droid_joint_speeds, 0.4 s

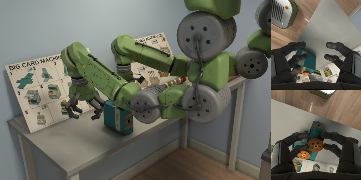R joints -31 19 50 39 53 -140 -25, 537 71 933, 0 -1 -100, -34 94 -1, 28, tips 18 -23 130, 18 21 129, -18 27 130, -18 -27 130. L joints 13 -3 65 56 71 -149 -93, 539 263 946, 10 -14 -98, 82 57 0, 48, tips 19 32 131, 18 -32 130, -18 -31 130, -18 32 131. Torso joints 718. Base. Camera -282 778 1426, 68 -64 -37, -69 -72 -3

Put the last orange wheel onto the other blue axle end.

[0.00, 0.01, -0.05, 0.00, -0.02, 0.04, -0.03, 0.78, 0.000, 0.000, 0.000, 0.000, 0.000, 0.000, 0.000, 0.000, 0.000, 0.000, 0.000, 0.000, 0.00, 0.00, 0.00, 0.00, 0.00, 0.00, 0.00, 0.62, 0.000, 0.000, 0.000, 0.000, 0.000, 0.000, 0.000, 0.000, 0.000, 0.000, 0.000, 0.000, 0.000, 0.000, 0.000, 0.000]
